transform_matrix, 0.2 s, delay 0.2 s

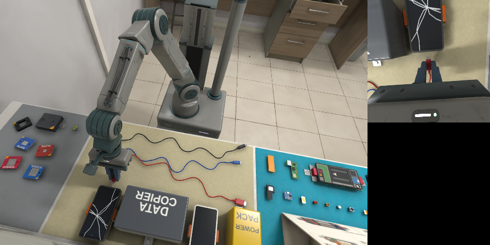R 576 -136 50, 28 1 -96, 4 -100 0, 11. Base. Camera 755 96 700, -56 -7 -82, -22 97 6
matrix: 0.961 0.037 0.276 0.576 0.035 -0.999 0.012 -0.136 0.276 -0.002 -0.961 0.050; gripper: 0.011
base: 0.000 0.000 0.000

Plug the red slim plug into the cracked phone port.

matrix: 0.960 0.036 0.277 0.587 0.034 -0.999 0.011 -0.136 0.277 -0.002 -0.961 0.051; gripper: 0.000
